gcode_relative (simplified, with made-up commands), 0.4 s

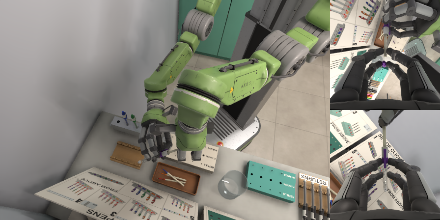R 651 163 221, 57 82 0, 54 -38 75, 7, tips 19 -11 146, 18 12 146, -18 11 146, -18 -11 146. L 582 217 287, 1 0 -100, -57 -82 0, 3, tips 19 10 147, 18 -9 147, -18 -14 150, -18 10 149. Base. Camera 745 354 833, -29 -42 -86, -80 59 -2

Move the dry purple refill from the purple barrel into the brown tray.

T1 G91 G1 X23.6 Y-31.2 Z-12.3 A1.7 B2.6 C-0.9 S0.0
T1 M100 (middle) 0.0 -0.1 0.9
T1 M100 (ring) 0.0 -0.9 0.7
T2 G91 G1 X-25.4 Y15.4 Z31.8 A-0.9 B-0.7 C-1.0 S0.0
T2 M100 (thumb) -0.9 -4.6 -1.2
T2 M100 (index) 0.0 4.4 -1.3
